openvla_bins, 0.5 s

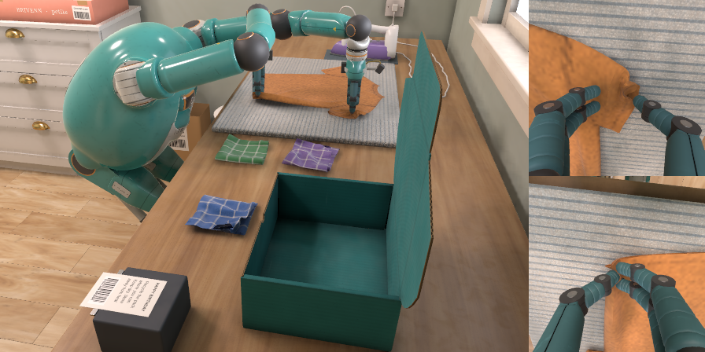R -21 -280 1516, -1 88 47, 4 -47 88, 0, tips 0 -5 146, 12 7 147, -12 5 146. L 274 -223 1434, 4 83 56, -19 56 -81, 42, tips 0 30 145, 12 -29 147, -12 -29 147. Base. Camera 1382, 0 -85 -53

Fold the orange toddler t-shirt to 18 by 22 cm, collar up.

128 128 128 128 128 128 0 128 128 128 128 128 128 128 128 128 128 141 136 128 128 128 81 128 127 128 128 129 128 128 129 128 128 128 128
